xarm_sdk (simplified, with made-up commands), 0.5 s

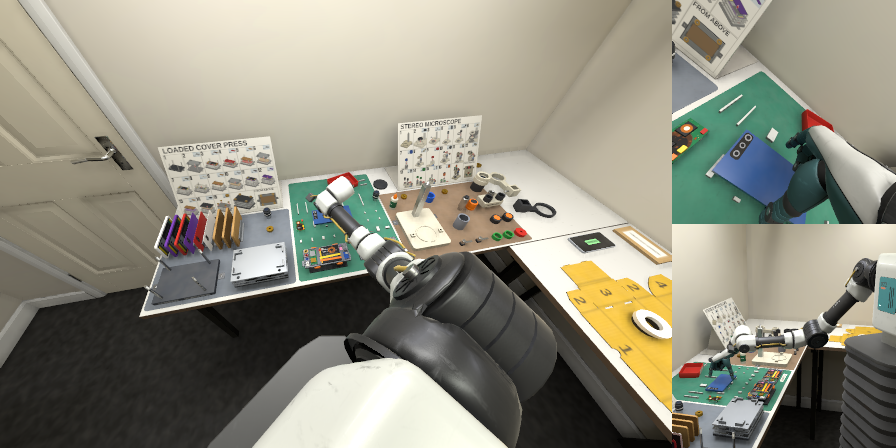R 517 -533 827, -1 -3 -100, 84 -54 1, 65, tips 15 -8 124, 15 101 125, 6 43 74, -10 40 66, -21 39 60. Base. Head -47 49. Camera 50 -62 1504, 45 -48 -76, -73 -69 1
arm.set_servo_cartesian([517.5, -532.8, 827.3, 179.5, 1.8, 57.1])
arm.set_gripper_position(573)
arm.move_thumb(14.9, -7.6, 124.3)
arm.move_index(14.9, 100.9, 125.1)
arm.move_middle(6.5, 43.3, 74.0)
arm.move_ring(-10.1, 40.3, 66.4)
arm.move_little(-21.2, 38.7, 59.8)
base.move(0.0, 0.0, 0.0)
head.move(-46.5, 48.7)

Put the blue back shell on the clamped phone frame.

arm.set_servo_cartesian([518.8, -534.6, 819.7, 179.4, 2.2, 55.6])
arm.set_gripper_position(570)
arm.move_thumb(15.2, -6.9, 124.0)
arm.move_index(15.5, 101.2, 124.8)
arm.move_middle(6.5, 43.4, 76.1)
arm.move_ring(-10.2, 40.4, 65.6)
arm.move_little(-20.9, 38.6, 59.8)
